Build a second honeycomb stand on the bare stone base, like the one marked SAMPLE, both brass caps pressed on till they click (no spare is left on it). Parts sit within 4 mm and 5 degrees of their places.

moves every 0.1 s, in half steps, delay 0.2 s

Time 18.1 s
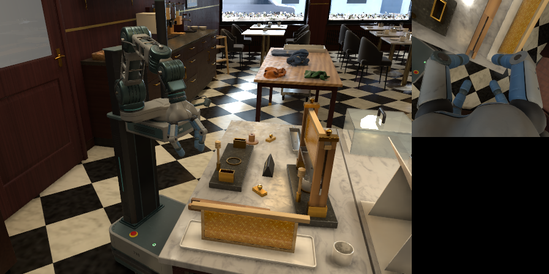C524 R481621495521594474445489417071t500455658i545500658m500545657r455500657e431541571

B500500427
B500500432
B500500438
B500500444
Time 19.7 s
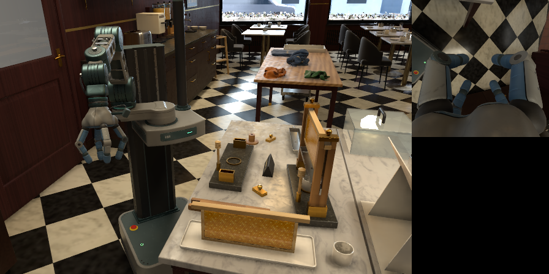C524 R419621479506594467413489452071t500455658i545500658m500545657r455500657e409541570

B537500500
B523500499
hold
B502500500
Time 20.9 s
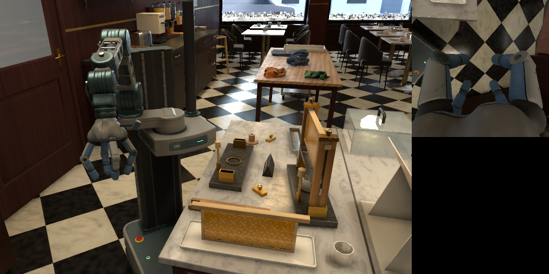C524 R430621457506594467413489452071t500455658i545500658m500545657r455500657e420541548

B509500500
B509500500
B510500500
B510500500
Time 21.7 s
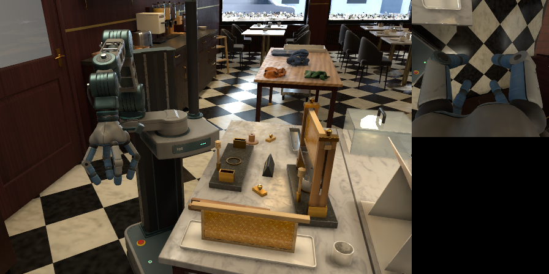C524 R433621450506594467413489452071t500455658i545500658m500545657r455500657e424541541

B510500500
B510500500
B510500500
B510500500
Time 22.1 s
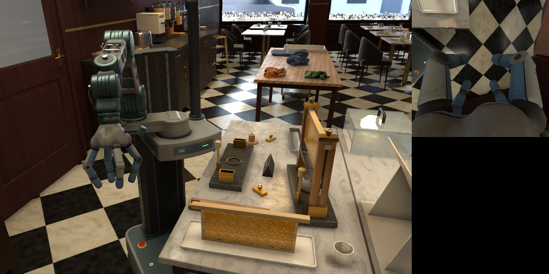C524 R435621446506594467413489452071t500455658i545500658m500545657r455500657e426541537

B509500500
B508500500
B507500500
B507500500
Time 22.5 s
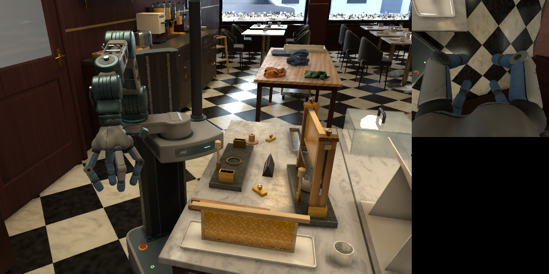C524 R437621442506594467413489452071t500455658i545500658m500545657r455500657e428541533

B506500500
B505500500
B504500500
B504500500
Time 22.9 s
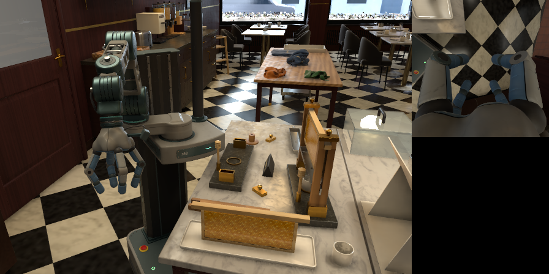C524 R439621439506594467413489452071t500455658i545500658m500545657r455500657e429541530

hold
hold
hold
B501500500
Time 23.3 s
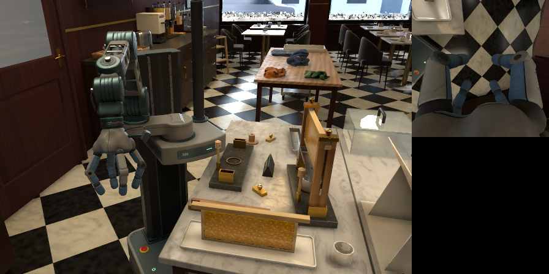C524 R439621438506594467413489452071t500455658i545500658m500545657r455500657e430541529

B502500500
B503500500
B504500500
B504500500
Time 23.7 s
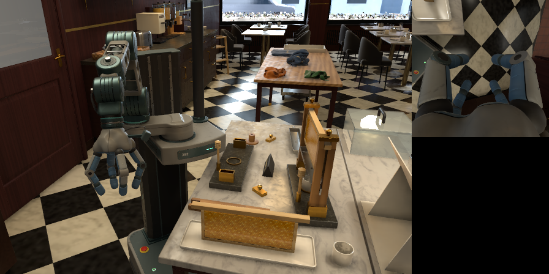C524 R440621437506594467413489452071t500455658i545500658m500545657r455500657e430541528

B505500500
B505500500
B505500500
B504500500
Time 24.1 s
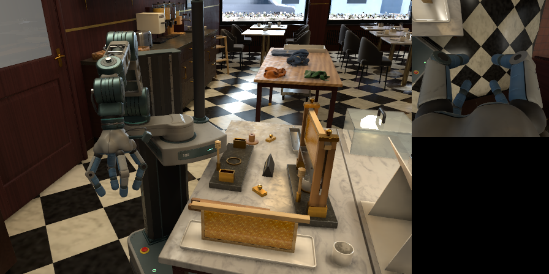C524 R440621436506594467413489452071t500455658i545500658m500545657r455500657e431541527

B504500500
B504500500
hold
B502500500
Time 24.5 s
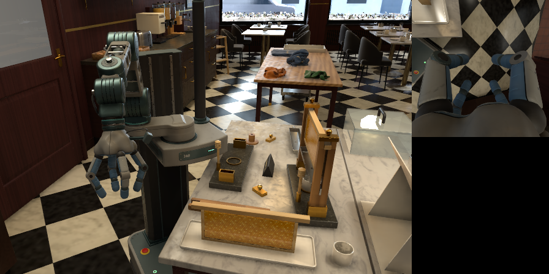C524 R441621434506594467413489452071t500455658i545500658m500545657r455500657e432541525

hold
B500500505
B499500516
B500500531
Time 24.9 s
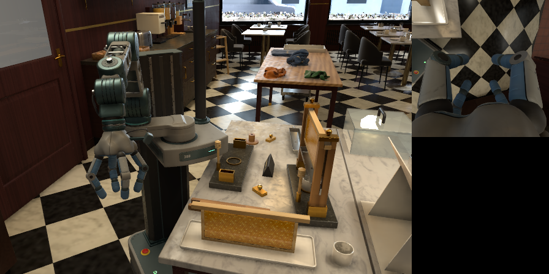C524 R442621433506594467413489452071t500455658i545500658m500545657r455500657e432541524

R503500500 B500500543
R504500499 B500500553
B500500562
R502500499 B500500569
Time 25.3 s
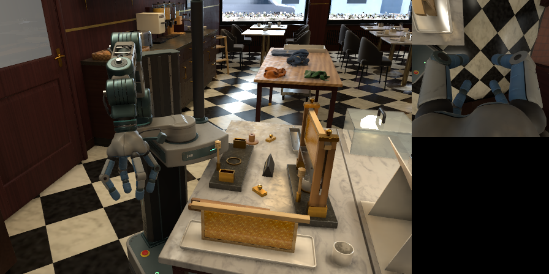C524 R454621432509594468417489445071t500455658i545500658m500545657r455500657e437541522

R502500499500498500500 B500500573
B500500575
R500500500500500500500 B500500575
B500500574
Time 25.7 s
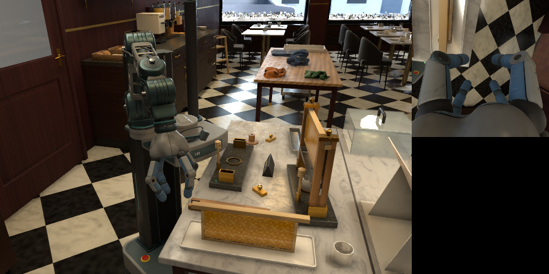C524 R484621433515594471430489429071t500455658i545500658m500545657r455500657e448541517

B500500569
B500500563
B500500554
B500500544
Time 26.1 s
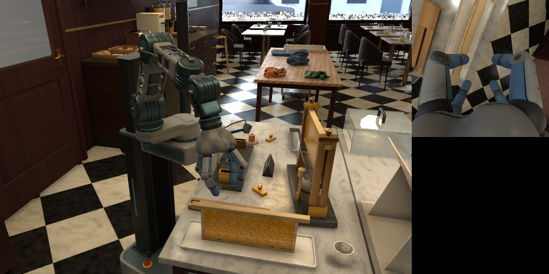C524 R515621441521594475448489416071t500455658i545500658m500545657r455500657e462541515

R497500500 B500500531
Re496508501 B500500519
hold
R497500500
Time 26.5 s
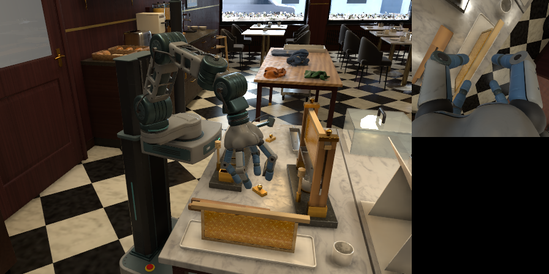C524 R533621449525594478460489409071t500455658i545500658m500545657r455500657e471541516

hold
hold
hold
hold
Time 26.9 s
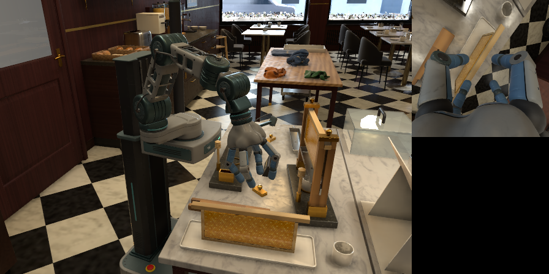C524 R535621450525594478461489409071t500455658i545500658m500545657r455500657e471542516

R503500495
R519500476500504500500
R538500452503508500500
R557502437503512500500
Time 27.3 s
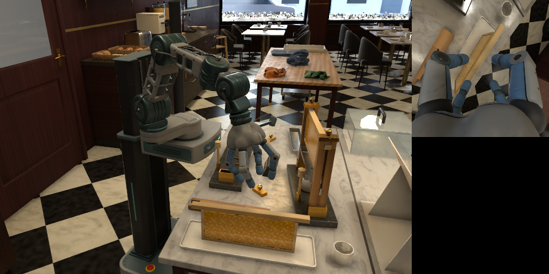C524 R535621449525594478461489409071t500455658i545500658m500545657r455500657e471543515

R569502429502514499500
R580500436499516496500
R586500444496518493500
R592502454497518490500e569540461
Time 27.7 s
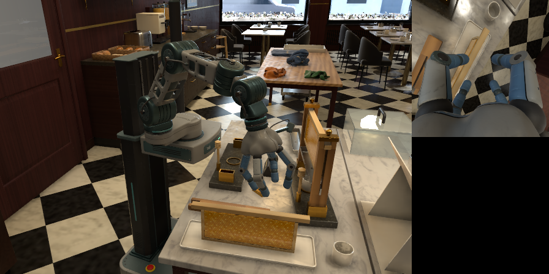C524 R545621437523595478454491412071t500455658i545500658m500545657r455500657e482548505

R597504463498518488500
R596516472501518489500
R596528477504518492500
R589546488506518495500
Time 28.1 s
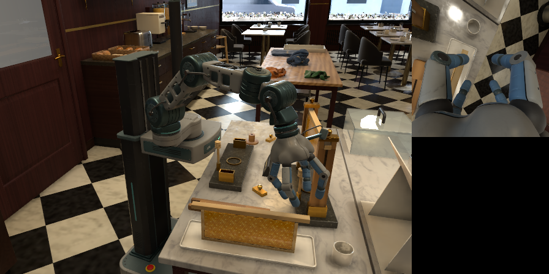C524 R564621427526593475442494419071t500455658i545500658m500545657r455500657e497556495

R583560496508518501500
R572572505511518507500
R566580510512518511500
R558584514513516513500e589570491
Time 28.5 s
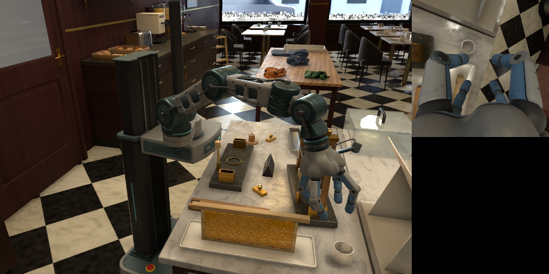C524 R583630424525594477432500427071t500455658i545500658m500545657r455500657e514565489

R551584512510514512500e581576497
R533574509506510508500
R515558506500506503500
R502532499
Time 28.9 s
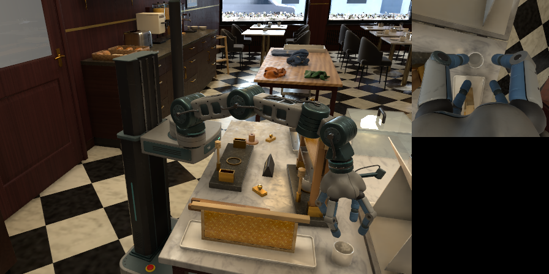C524 R595648426515598484424501435071t500455658i545500658m500545657r455500657e533580487

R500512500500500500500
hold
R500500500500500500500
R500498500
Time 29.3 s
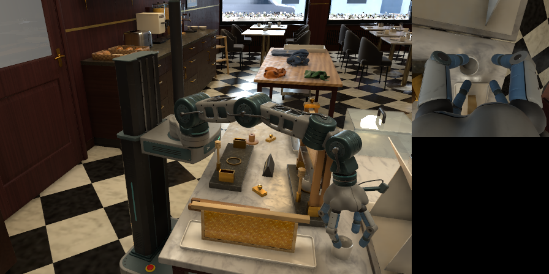C524 R597656427513598484422500437071t500455658i545500658m500545657r455500657e537584487

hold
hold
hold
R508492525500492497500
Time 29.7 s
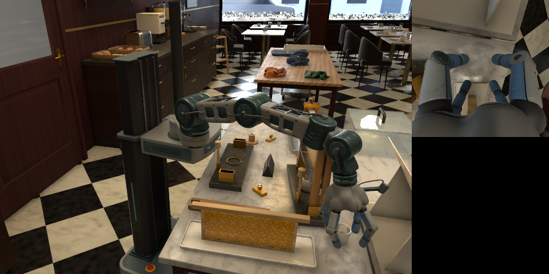C524 R597656427513598484422500437071t500455658i545500658m500545657r455500657e537584487

R514484551502484493500
R517478567502480490500
R519478570504476492500
R522482570510474497500e486486512
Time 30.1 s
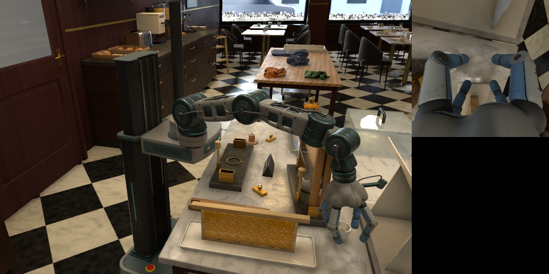C524 R598654432516598485426502433071t500455658i545500658m500545657r455500657e534581489

R521492566514476501500
R513516544513482503500
R508534522508490501500
R499528506504496499500
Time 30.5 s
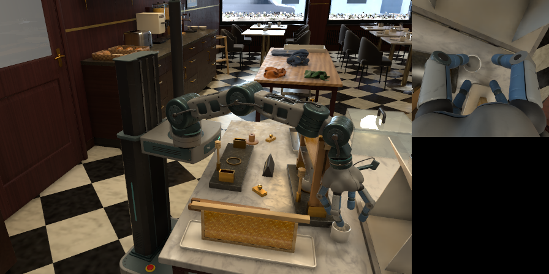C524 R603651447521598493438508422071t500455658i545500658m500545657r455500657e531576492

hold
hold
hold
R500500500
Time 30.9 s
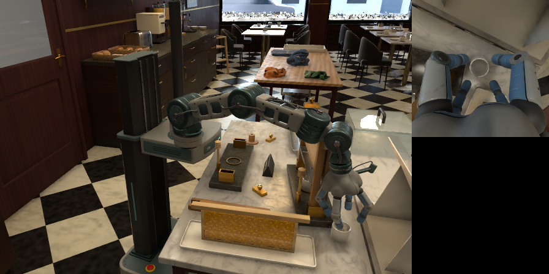C524 R603656450521598498442510419071t500455658i545500658m500545657r455500657e532578491

R500510500
R500530500
R502546499
R502550499
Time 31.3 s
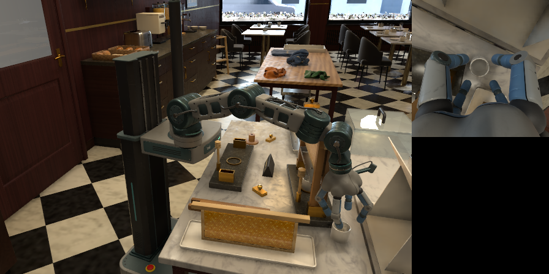C524 R603656450521598498442511419071t500455658i545500658m500545657r455500657e532578491

R500546500
R501538502
R501526502
hold
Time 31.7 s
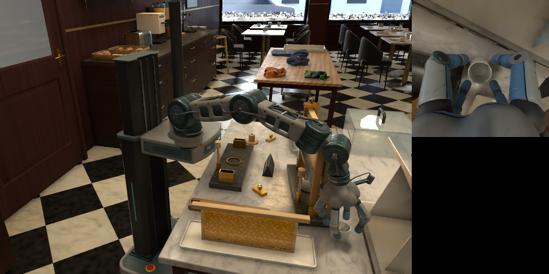C524 R604666449521598498442511419071t500455658i545500658m500545657r455500657e533583490

R498502501
hold
R500500500
Rt500506500i495500500m500496500r505500500
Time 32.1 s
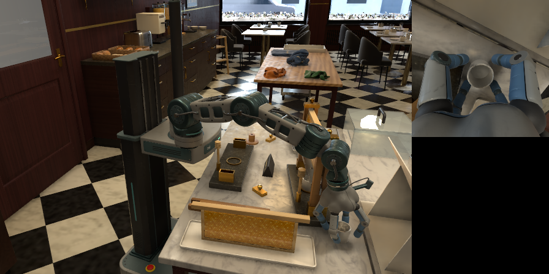C524 R604670450521598498442511419071t500455658i545500658m500545657r455500657e534584490

hold
Rt500506500i495500500m500496500r505500500
Rt500506500i495500500m500496500r505500500
Rt500506500i495500500m500496500r505500500
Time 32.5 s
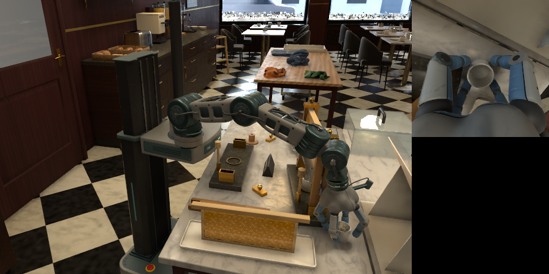C524 R604670450521598498442511419063t500460658i541500658m500542657r459500657e534584490

Rt500506500i495500500m500496500r505500500
Rt500506500i495500500m500496500r505500500
Rt500501500i495500500m500496501r501500500
Ri499500500m500496501
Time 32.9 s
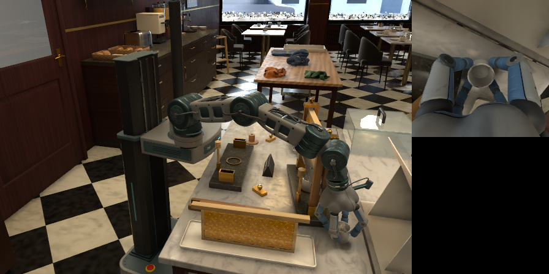C524 R604670450521598498442511419052t500466658i536500658m500538657r464500658e534584490

Rt500506498i494500498m500495499r507500498
Rt500512495i485500494m500487495r516500494
Rt500517493i477500490m500479491r524500490
Rt500517493i476500490m500478490r525500490
Rt500516494
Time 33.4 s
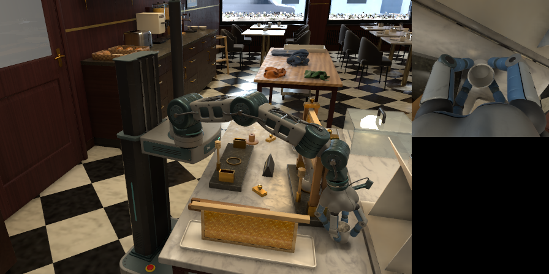C524 R604670450521598498442510419048t500468658i534500658m500536658r465500657e534584490

hold
hold
R500482500e497496500
R499462498e494488499
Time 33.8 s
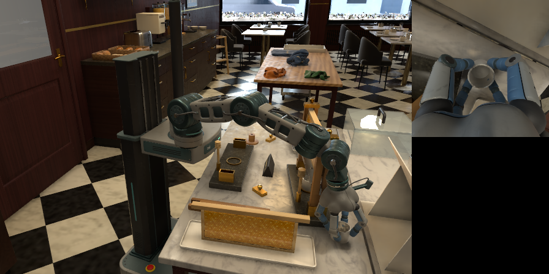C524 R604670450521598498442510419047t500469657i533500657m500535657r465500657e534584490

R491446486498500501500e489482499
R486438470496500501500
R479432447494498502500
R472428432493496504500
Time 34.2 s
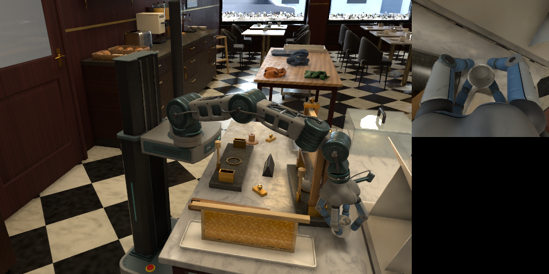C524 R603661448520598497442509419047t500469657i533500657m500535657r465500657e532582490

R467422436493498501500
R466410453493504498500
R462400480493510495500e458454506
R462396498494516492500e446444519
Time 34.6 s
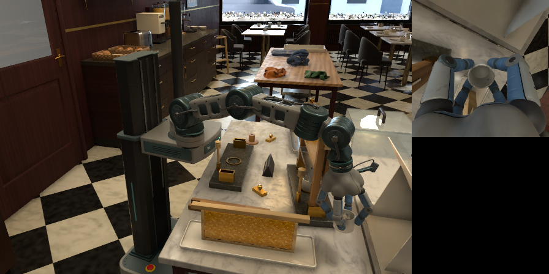C524 R597646435520598492443505418047t500469657i533500657m500535657r465500657e530578487

R454398504497522487500e433440520
R448402500499526483500
R434424493505528481500
R424448496508526478500
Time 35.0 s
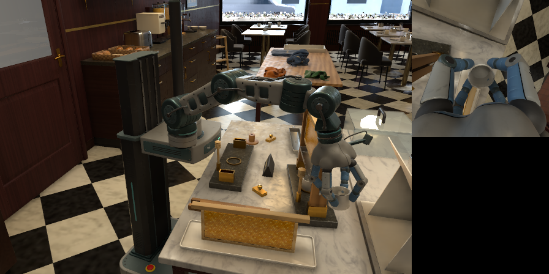C524 R588624434526595485433507426047t500469657i533500657m500535657r465500657e519566490

R422464526506518479500
R428468563503510482500
R442466590500502487500
R454464598499500490500
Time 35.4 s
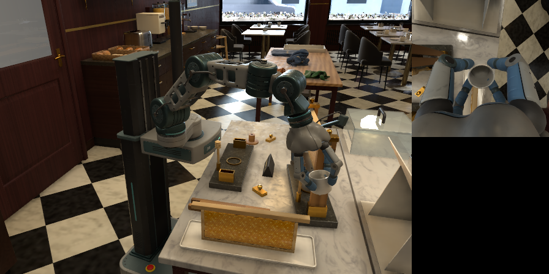C524 R573613436537591483424519438047t500469657i533500657m500535657r465500657e499554495

R468462599499500493500t500515494i478499491m499478490
R478458602499502496500
R497458602502510499500
R515462597506518501500
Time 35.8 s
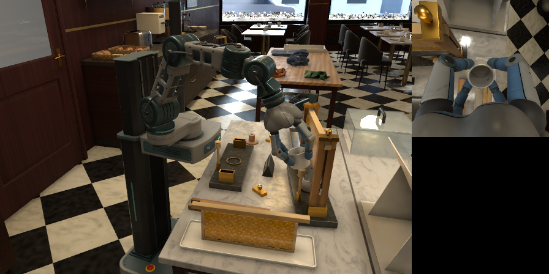C524 R564605457544588481425524439047t500469657i533500657m500535657r465500657e481543512

R536480593509524505500e515494537
R544502591513526513500
R540522594513522515500
R528528596513516515500i478499491m499478491
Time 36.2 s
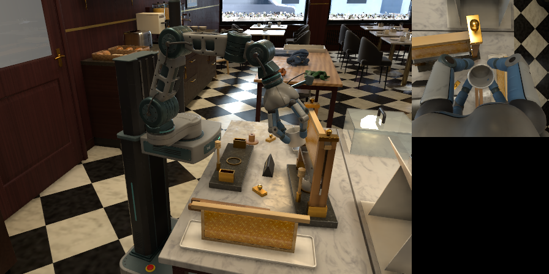C524 R568599477540589479417526451047t500469657i533500657m500535657r465500657e477538523

R512520589510512512500
R502506574509510508500i478499491m499478491
R497500544i478499491m499478491
R497500515501502502500i478499491m499478491
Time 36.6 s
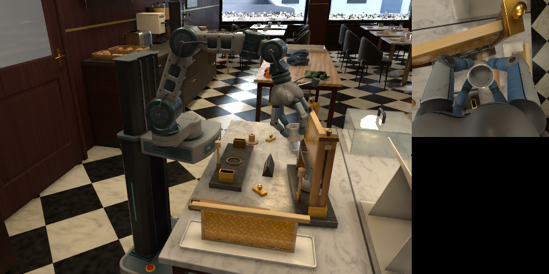C524 R572604496529594482410521463047t500469657i533500657m500535657r465500657e484538527

Ri478499491m499478491
Ri478499491m499478491
Ri478499491m499478491
Ri478499491m499478491r524499491 B497500504
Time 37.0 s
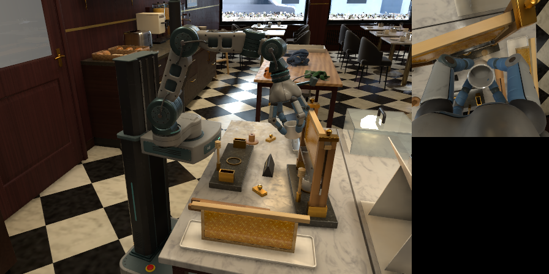C524 R572604500528595483409520465047t500469657i533500657m500535657r465500657e484537528

Ri478499491m499477491r524499491 B487500517
Ri478499491m498477491r524499491 B473499534
R497496505i478499491m498477490r524499490 B460498549
Ri478499491m498477490r524499490 B452497559
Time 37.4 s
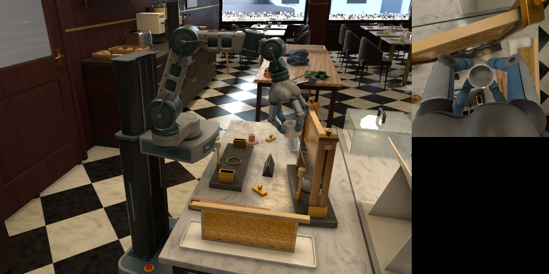C524 R571604504528595484410520462047t500469657i533500657m500535657r466500657e483537529

Ri478499491m498477490r524499490 B448497564
Ri478499491m498477490r524499490 B447497564
Ri478499491m498477490r524499490 B451497558
Rt500515495i478499491m498477490r524499490 B459498549
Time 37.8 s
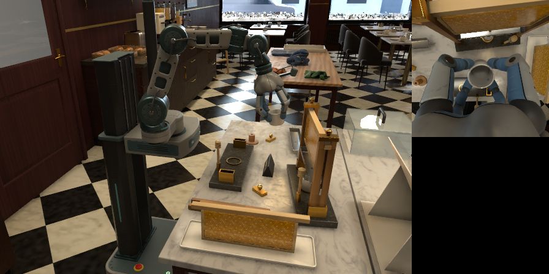C524 R563604533530595490418520446047t500469657i533500657m500535657r466500657e473537540

Ri478499491m498477490r524499490 B471499534
Ri478499491m498477490r524499490 B485500517
R503502497i478499491m498477490r524499490
R505502496i478499491m498477490r524499490
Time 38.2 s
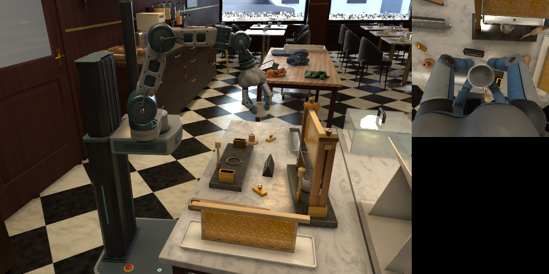C524 R552604553532595494426521436047t500469657i533500657m500535657r466500657e461537548

Ri478499491m498477490r524499490
Ri478499491m498477490r524499490
Ri478499491m498477490r524499490
Ri478499491m498477490r524499490
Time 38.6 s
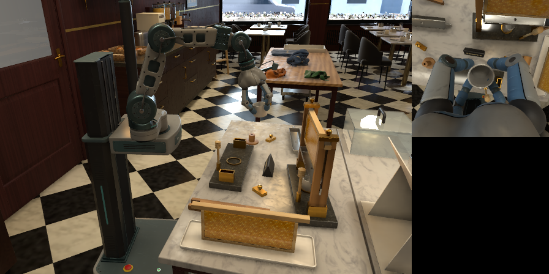C524 R552604552532595494426520436047t500469657i533500657m500535657r466500657e461537549

Ri478499491m498477490r524499490
Ri478499491m498477490r524499490
Ri478499491m498477490r524499490
Ri478499491m498477490r524499490
R498504501500498500500i478499491m498477490r524499490
R487522506500488503500i478499491m498477490r524499490
